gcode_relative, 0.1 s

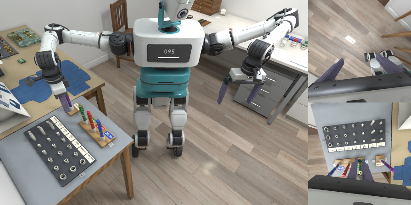R 306 -478 180, 1 -1 -100, -87 -50 -1, 15. L 327 295 242, 0 0 -100, 0 -100 0, 128. Base. Camera 919 -120 831, -70 6 -71, 4 100 4

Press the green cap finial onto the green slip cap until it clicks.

T1 G91 G1 X-11.1 Y12.0 Z5.6 A0.0 B0.0 C0.0 S0.0
